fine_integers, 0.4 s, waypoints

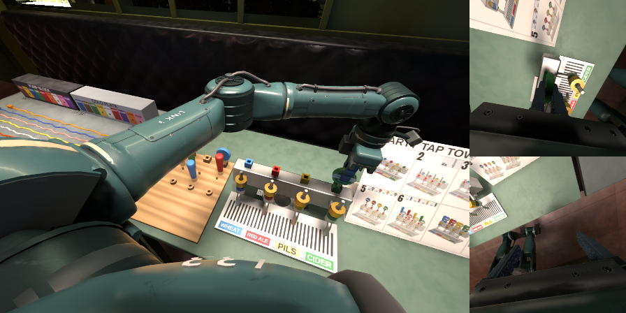R 307 -368 385, 0 0 -100, 0 -100 0, 110. L 521 -40 200, 0 0 -100, -98 -19 0, 11. Base. Head 32 45. Camera 96 43 585, 60 37 -71, 52 -85 0
30747,-36772,38481,31407,7,43,11000,52126,-3967,19958,-24238,19971,-65,1116,0,0,0,5513,7859

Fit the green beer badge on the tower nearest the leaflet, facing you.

30901,-36801,38390,31413,8,7,11000,52132,-3972,19608,-24253,19994,-14,36,-17,-14,-1,5499,7860
